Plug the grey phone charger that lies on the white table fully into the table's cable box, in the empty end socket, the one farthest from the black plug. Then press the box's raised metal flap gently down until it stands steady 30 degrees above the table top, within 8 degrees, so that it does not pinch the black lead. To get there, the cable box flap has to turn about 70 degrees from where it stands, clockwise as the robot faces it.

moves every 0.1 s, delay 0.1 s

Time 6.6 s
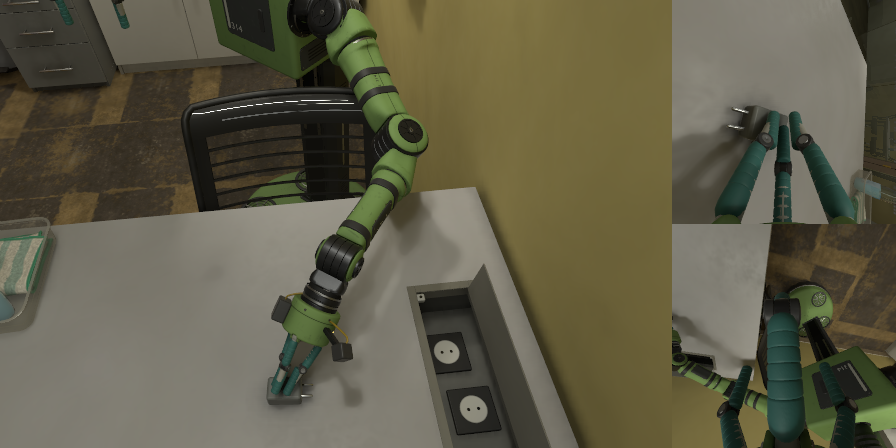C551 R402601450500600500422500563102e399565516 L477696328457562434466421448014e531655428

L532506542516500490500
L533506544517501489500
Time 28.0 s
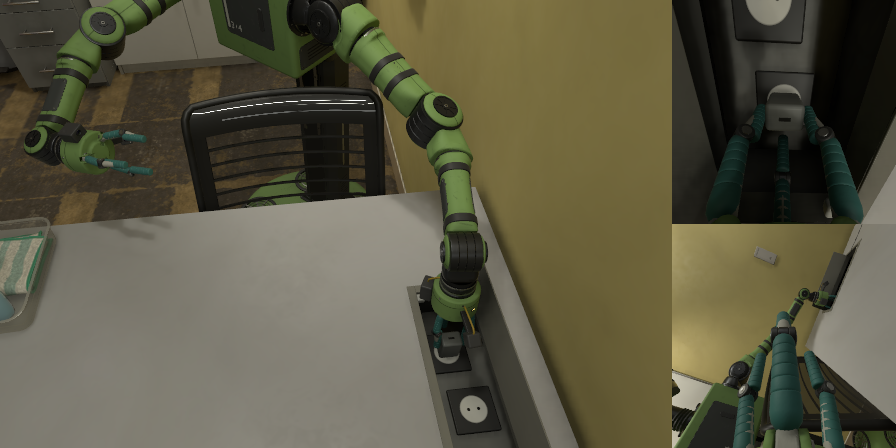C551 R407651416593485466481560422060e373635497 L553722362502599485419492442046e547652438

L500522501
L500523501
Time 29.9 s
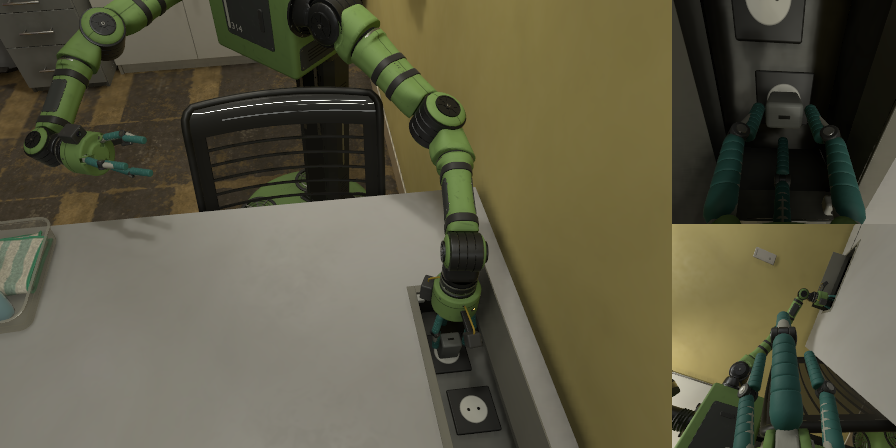C551 R408651415593485466481561423060e373635497 L553721362502599485419493442054e548652438

L500488500
L500473500
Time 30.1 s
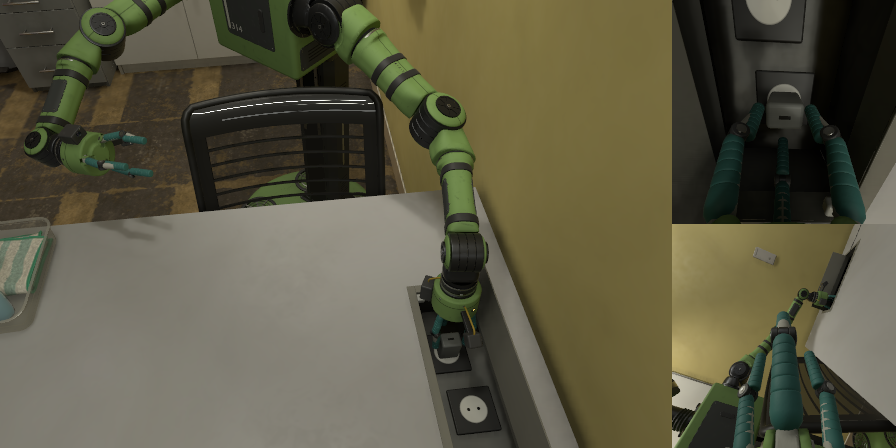C551 R408652415593485466481561423060e373635497 L553722362502599486419493442054e548652438

L500460500
L500451500
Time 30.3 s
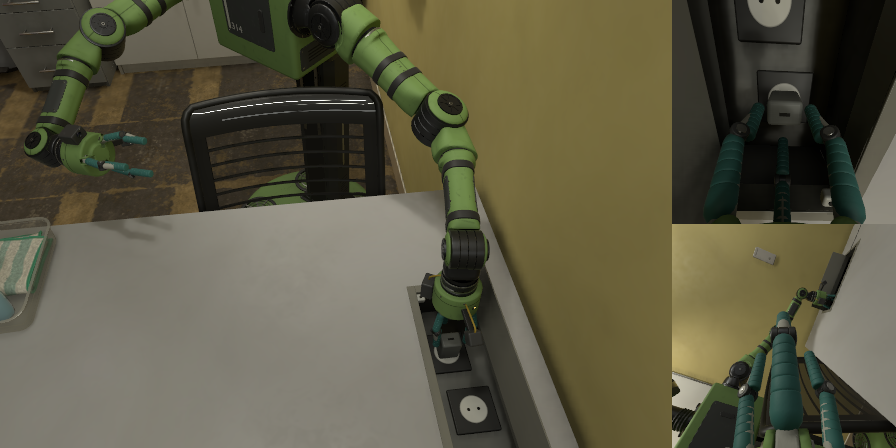C551 R408652415593485466481561423060e373635497 L553718362502599485419493442054e550650439

L500446500
L503445501500500500460
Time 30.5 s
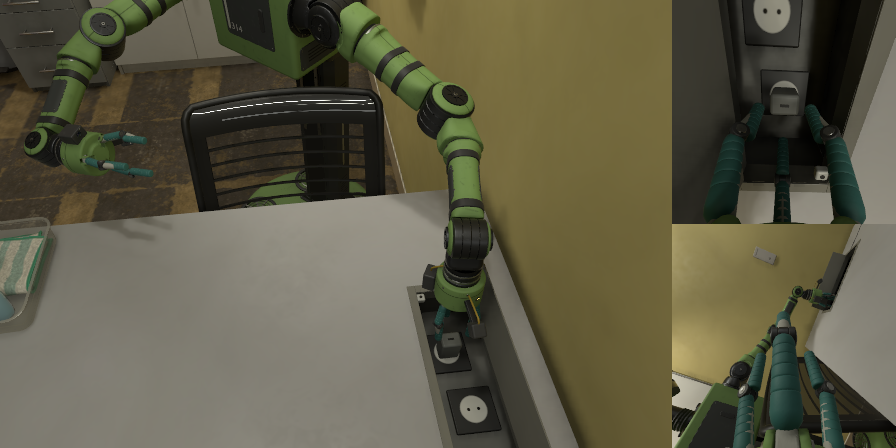C551 R408652415593485466481561423060e373635497 L553710362502599485419493442054e552645439

L507445503500500499500
L515448504500500496500
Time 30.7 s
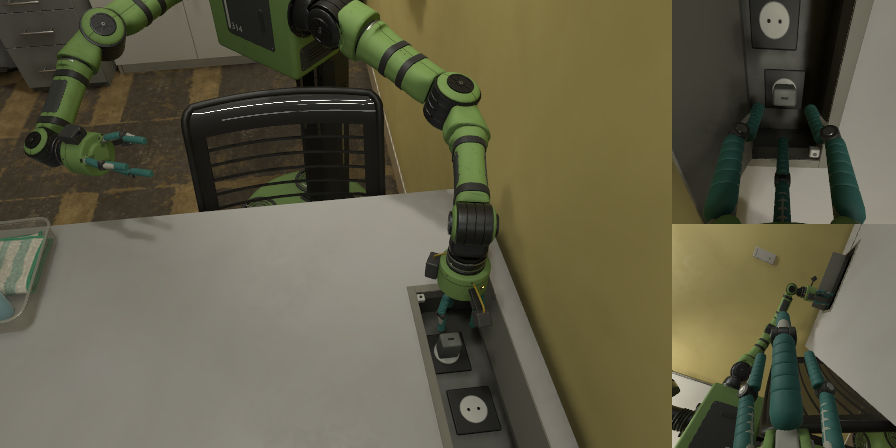C551 R408652415593485466481561423060e373635497 L553701361502599485419493442054e554640440

L524451506500499493500
L534461507499499490500
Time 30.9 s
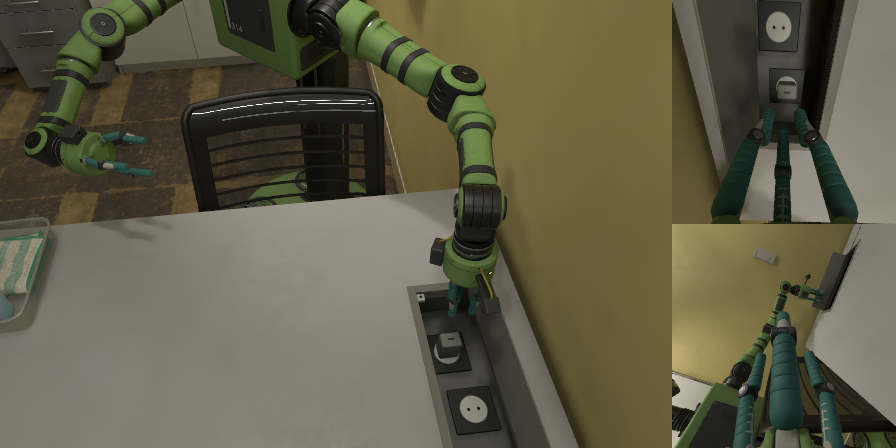C551 R408652415593485466481561423060e373635497 L555692362503599485419493442016e556637441

L544473510498498488500
L547493511498498488500
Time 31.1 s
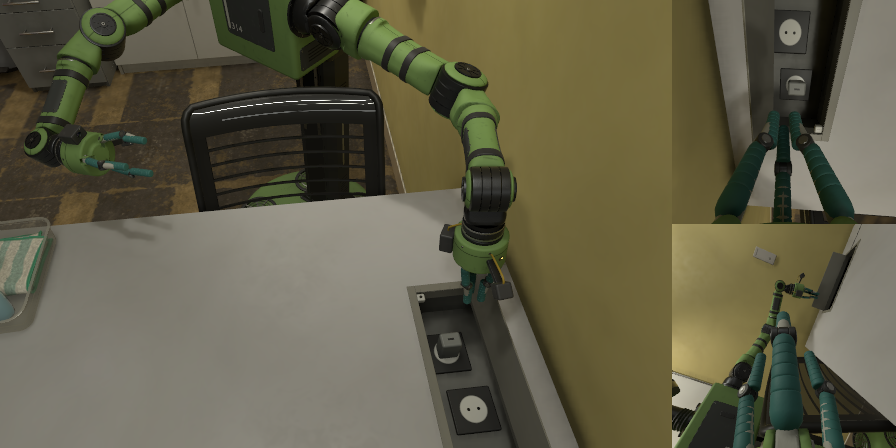C551 R408652415593485466481561423060e373635497 L560684363508598484419497441014e556636441

L542514510499498489500
L530528507499498492500
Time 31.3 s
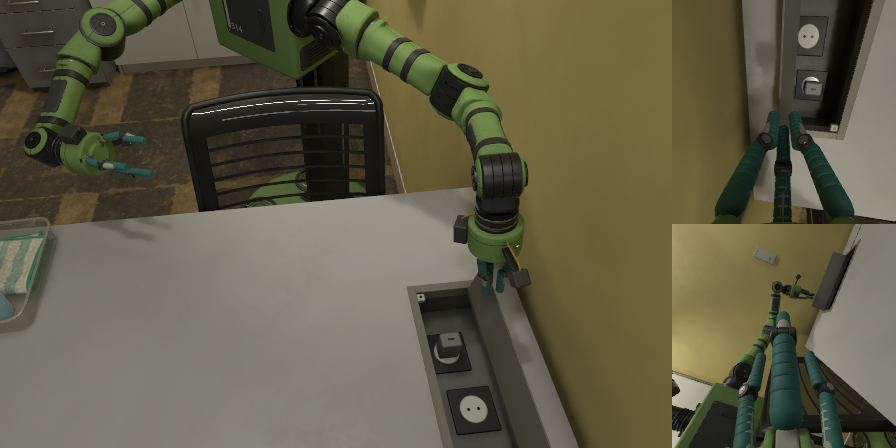C551 R408652415593485466481561423060e373635497 L568681365515597483420502441014e557639443

L516533504
L502525501
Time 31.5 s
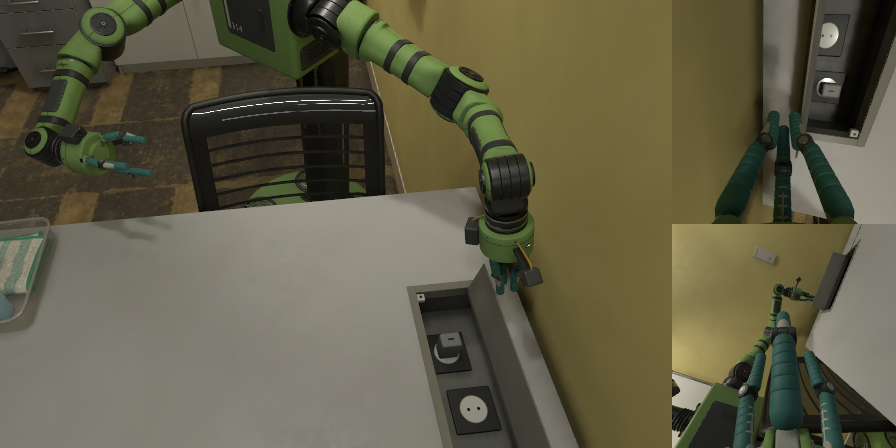C551 R408652415593485466481561423060e373635497 L574685366520596483420506440014e558642445

L489513499500500499500
L479501497
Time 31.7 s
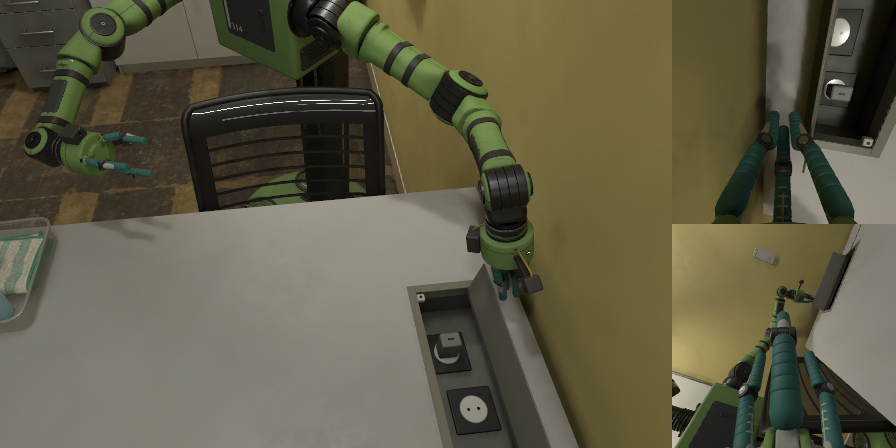C551 R408652415593485466481561423060e373635497 L575690367522596482421507439014e558644446

L473496498
L470497497
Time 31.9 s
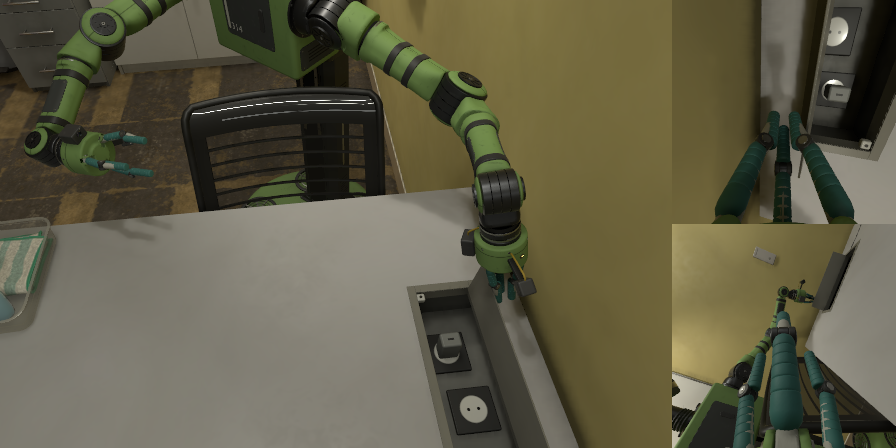C551 R408652415593485466481561423060e373635497 L573691366522596482421507439014e558644446

L471498497
L473501497
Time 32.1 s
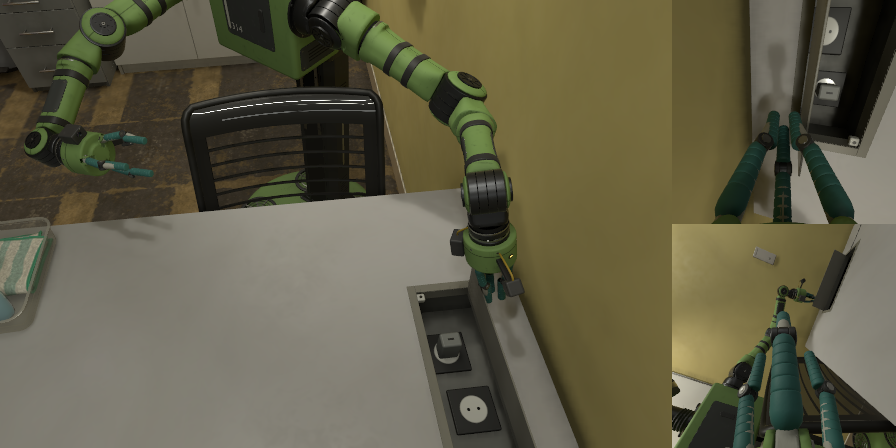C551 R408652415593486466481561423060e373635497 L568690366522596482421507439014e558644445

L475505498
L477508498
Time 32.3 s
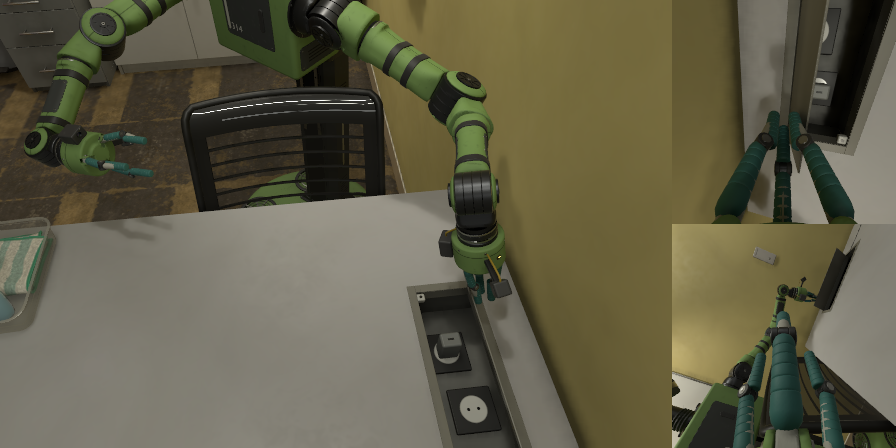C551 R408652415593485466481561423060e373635497 L563690365523596482421507439014e557644444

L480509498
L483509498
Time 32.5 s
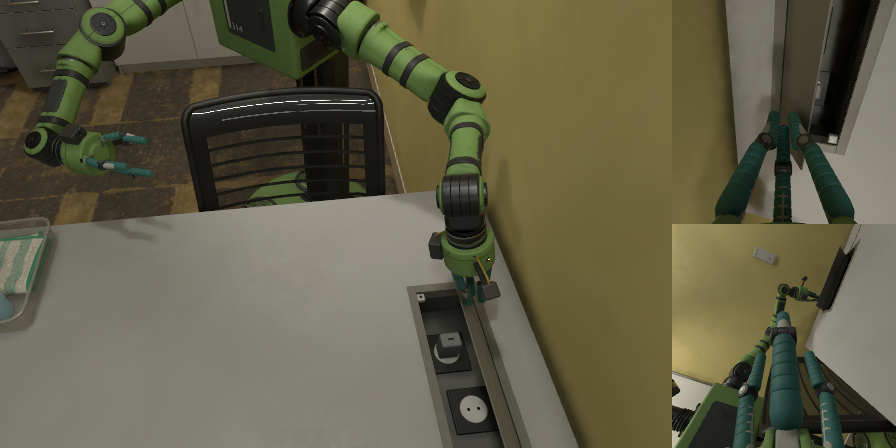C551 R408652415593486466481561423060e373635497 L559691365523596482421507439014e557643444

L487508498
L491508499
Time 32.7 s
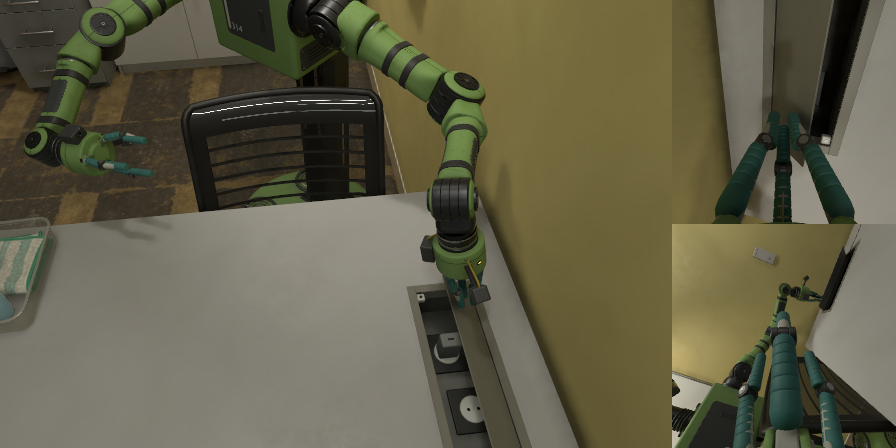C551 R408652415593485466481561423060e373635497 L556693365523596482421507439014e556643443

L495506499
L497504500
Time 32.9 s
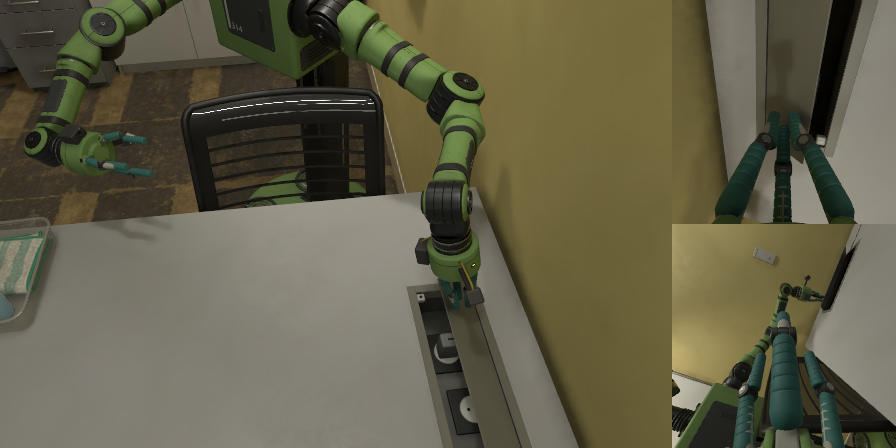C551 R408652415593485466481561423060e373635497 L554694364523596482421507439014e556643443

L498502500
hold
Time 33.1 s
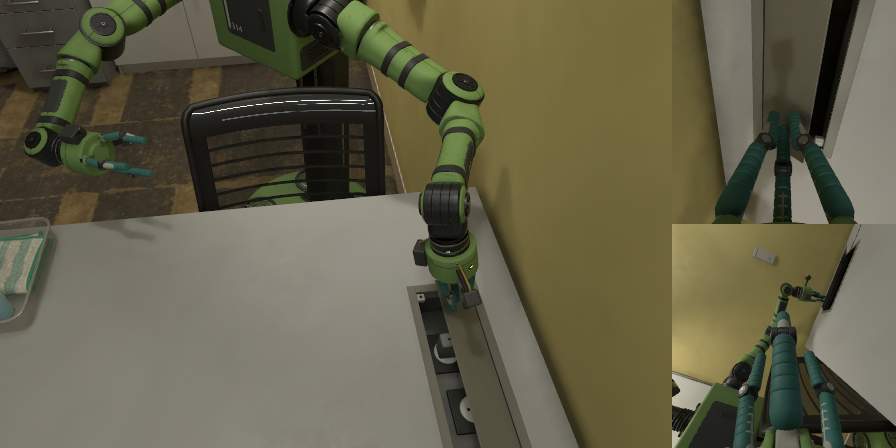C551 R408652415593485466481561423060e373635497 L554695364522596482421507439014e556643443

hold
hold
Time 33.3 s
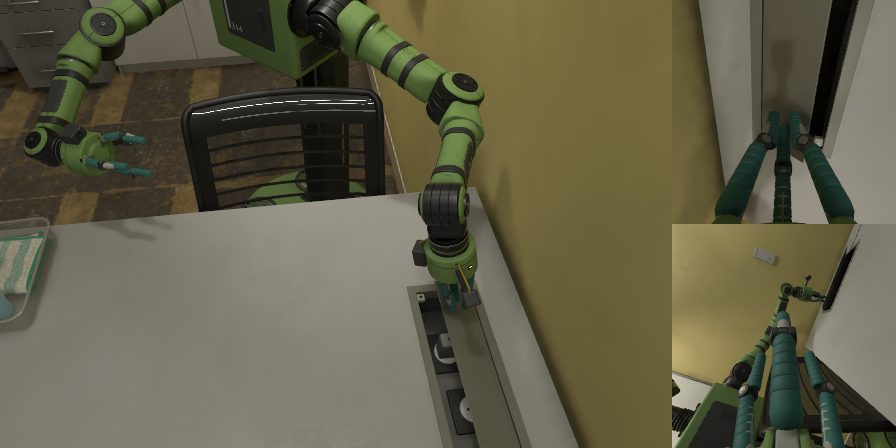C551 R408652415593485466481561423060e373635497 L553695364522596482421507439014e556643443

L503490501
L504479502500500500528
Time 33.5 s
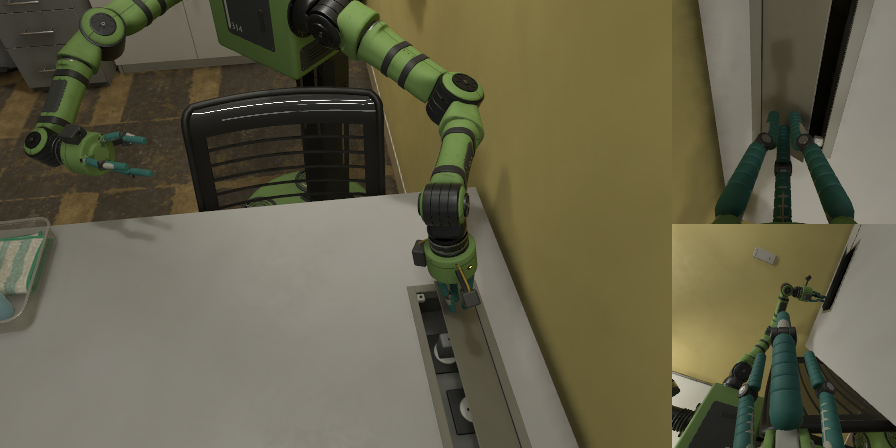C551 R408652415593485466481561423060e373635497 L553695364522596482421507439014e556643443

L504464505
L501453508500500500540
